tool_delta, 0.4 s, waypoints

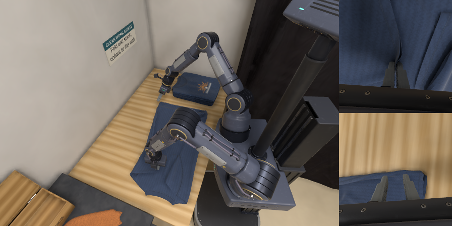R -113 875 942, -44 89 -14, 18 25 95, 30. L -115 964 464, -3 100 1, 97 3 -22, 4. Base. Camera 980, -3 74 67, 100 5 0

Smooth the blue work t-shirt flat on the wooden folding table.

R500500500 L499498490501502500496 B500500500
